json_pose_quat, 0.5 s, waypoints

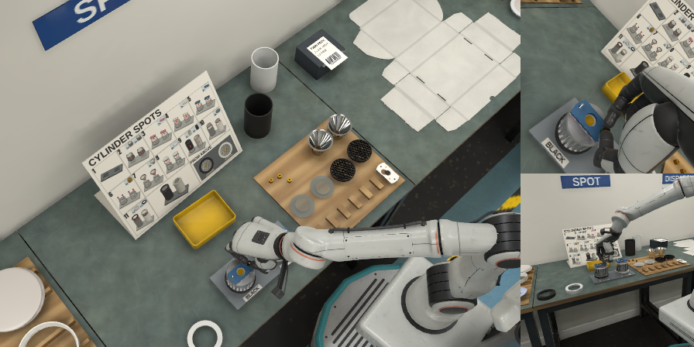R 500 296 88, 0 2 -100, 98 19 0, 0, tips 24 51 154, 27 79 157, 9 63 89, -14 61 80, -31 59 73. Base. Camera 214 678 1566, 26 -36 -89, -76 -65 4
{"arm": {"position": [0.500, 0.296, 0.088], "rotation": [0.005, -0.636, -0.771, -0.006], "gripper": 0.000, "thumb": [0.024, 0.051, 0.154], "index": [0.027, 0.079, 0.157], "middle": [0.009, 0.063, 0.089], "ring": [-0.014, 0.061, 0.080], "little": [-0.031, 0.059, 0.073]}, "base": [0.000, 0.000, 0.000]}

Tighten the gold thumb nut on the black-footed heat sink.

{"arm": {"position": [0.499, 0.297, 0.087], "rotation": [0.004, -0.874, -0.486, -0.004], "thumb": [0.025, 0.060, 0.151], "index": [0.028, 0.070, 0.153], "middle": [0.009, 0.064, 0.089], "ring": [-0.014, 0.061, 0.079], "little": [-0.030, 0.059, 0.073]}}
